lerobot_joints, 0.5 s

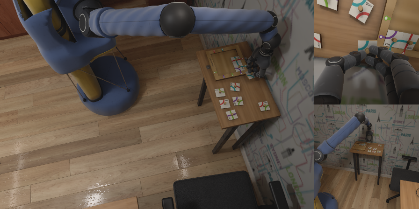R joints -33 132 3 82 -55 38 27, 729 -775 855, 3 0 -100, 15 99 0, 0, tips 0 -12 176, 15 14 178, -15 7 177. Torso joints 455. Base. Camera 5 -1180 1994, 14 38 -91, 89 -45 -5
{"j1.pos": -32.6, "j2.pos": 131.6, "j3.pos": 2.6, "j4.pos": 81.9, "j5.pos": -54.5, "j6.pos": 37.6, "j7.pos": 27.2, "grip.pos": 0, "thumb_x.pos": 0.0, "thumb_y.pos": -12.2, "thumb_z.pos": 176.2, "index_x.pos": 15.2, "index_y.pos": 14.2, "index_z.pos": 178.1, "middle_x.pos": -15.2, "middle_y.pos": 7.3, "middle_z.pos": 176.9, "t1.pos": 455.5, "forward.pos": 0.0, "left.pos": 0.0, "turn_left.pos": 0.0}

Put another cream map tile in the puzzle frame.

{"j1.pos": -32.0, "j2.pos": 132.8, "j3.pos": 10.1, "j4.pos": 92.7, "j5.pos": -56.3, "j6.pos": 32.9, "j7.pos": 42.4, "grip.pos": 0, "thumb_x.pos": 0.0, "thumb_y.pos": -9.3, "thumb_z.pos": 175.2, "index_x.pos": 15.2, "index_y.pos": 9.6, "index_z.pos": 177.1, "middle_x.pos": -15.2, "middle_y.pos": 7.8, "middle_z.pos": 177.0, "t1.pos": 455.5, "forward.pos": 0.0, "left.pos": 0.0, "turn_left.pos": 0.0}
